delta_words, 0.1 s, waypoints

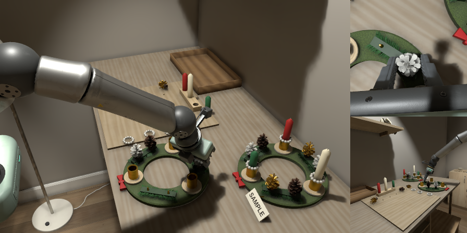R 64 630 675, 26 89 37, 82 0 -57, 37. Camera 1572, -1 57 82, 100 1 0

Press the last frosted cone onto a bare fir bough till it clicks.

R up 3 away 1 tipleft 1 close 13
